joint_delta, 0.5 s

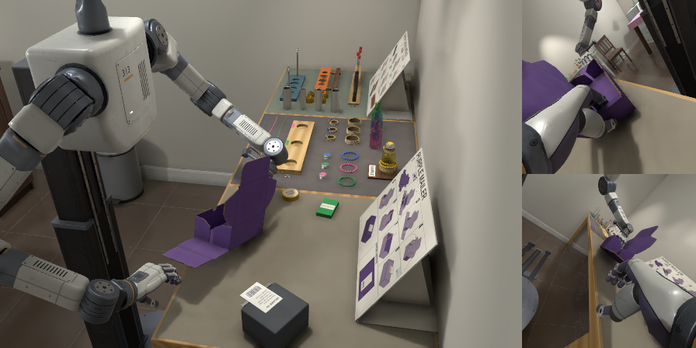R joints -45 32 9 109 104 -59 -109, 219 -235 867, 21 39 -90, 25 86 43, 50, tips 15 14 125, 21 79 125, 4 80 126, -13 80 122, -28 82 109. L joints 18 39 -47 88 99 -73 -100, 348 123 854, -10 -31 -95, 42 85 -32, 3, tips 16 -39 123, 22 -58 125, 4 -57 122, -12 -55 121, -27 -60 109. Torso joints 860. Base. Camera 674 -1061 1765, -19 83 -53, 98 20 -3

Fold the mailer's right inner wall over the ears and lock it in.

R529473487485554461467499t500500500i500499500m500500500r500500500 L515505460568387537620497t499477490i498517492m501511494r500504498l500500500 B500500500
